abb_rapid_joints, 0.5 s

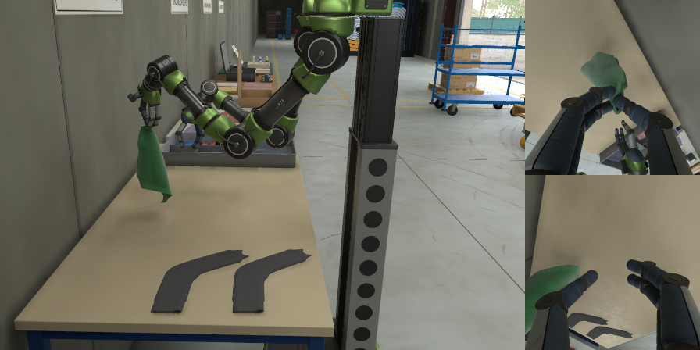R joints 19 12 110 44 -92 137, 562 -275 1042, 10 19 -98, -76 -62 -20, 40, tips 0 -29 145, 12 28 146, -12 28 147. L joints -18 36 98 24 -84 163, 661 -36 1180, 13 -21 -97, 70 -68 24, 0, tips 0 9 144, 12 -4 147, -12 -3 146. Torso joints 713. Base. Camera 251 1595 1556, 0 -95 -32, -100 -1 2
T_ROB_R: MoveAbsJ [19.0,12.3,110.2,44.3,-91.8,136.8], vmax, fine, tool0;
T_ROB_R: g_MoveTo 40.5;
T_ROB_R: Set_thumb [0.0,-29.5,145.3];
T_ROB_R: Set_index [11.5,28.1,146.4];
T_ROB_R: Set_middle [-11.5,28.1,146.7];
T_ROB_L: MoveAbsJ [-17.9,35.9,97.6,23.6,-83.9,163.0], vmax, fine, tool0;
T_ROB_L: g_MoveTo 0.0;
T_ROB_L: Set_thumb [0.0,9.3,144.0];
T_ROB_L: Set_index [11.5,-4.2,146.9];
T_ROB_L: Set_middle [-11.5,-3.5,146.0];
Set_torso [712.8];
Set_base [0.0,0.0,0.0];

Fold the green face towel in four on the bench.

T_ROB_R: g_MoveTo 40.8;
T_ROB_R: Set_thumb [0.0,-30.4,145.2];
T_ROB_R: Set_index [11.5,28.1,147.0];
T_ROB_R: Set_middle [-11.5,27.9,147.0];
T_ROB_L: g_MoveTo 0.2;
T_ROB_L: Set_thumb [0.0,-16.8,128.8];
T_ROB_L: Set_index [11.5,18.9,133.5];
T_ROB_L: Set_middle [-11.5,16.5,134.7];
Set_base [0.0,-0.1,0.0];
